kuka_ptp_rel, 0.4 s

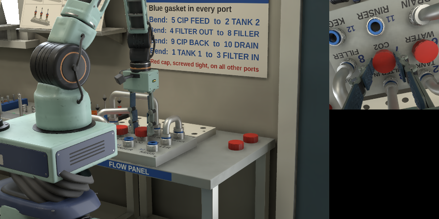R joints 12 31 25 120 -23 34 -152, 439 70 71, 0 0 -100, -3 100 0, 46. Torso joints 356. Base. Camera -889 -911 527, 81 54 -24, 55 -83 -2

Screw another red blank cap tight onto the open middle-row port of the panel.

PTP_REL {A1 -2.52, A2 -0.45, A3 -2.87, A4 -0.13, A5 2.52, A6 -0.32, A7 9.48}
GRIP(36.4)
